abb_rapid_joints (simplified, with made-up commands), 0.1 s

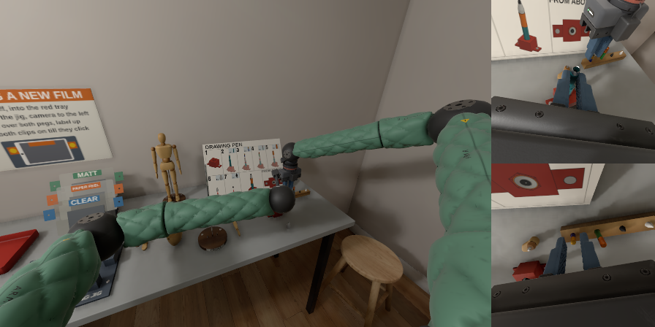R joints -51 119 32 96 106 -66 23, 758 -564 52, 0 0 -100, 0 -100 0, 22. L joints 79 -6 -90 98 -160 74 77, 676 -444 115, 73 -48 -49, -55 -84 0, 11. Torso joints 542. Camera 146 -46 555, 82 -38 -42, -42 -91 0
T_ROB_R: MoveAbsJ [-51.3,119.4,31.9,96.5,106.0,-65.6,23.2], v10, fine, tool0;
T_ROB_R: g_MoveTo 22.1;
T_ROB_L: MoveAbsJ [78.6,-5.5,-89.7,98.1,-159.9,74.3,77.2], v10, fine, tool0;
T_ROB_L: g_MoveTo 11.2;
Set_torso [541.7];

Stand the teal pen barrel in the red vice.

T_ROB_R: MoveAbsJ [-51.4,119.3,31.8,96.5,105.9,-65.4,23.3], v20, fine, tool0;
T_ROB_L: MoveAbsJ [78.6,-5.6,-89.8,98.0,-159.6,74.3,77.1], v20, fine, tool0;
T_ROB_L: g_MoveTo 0.2;
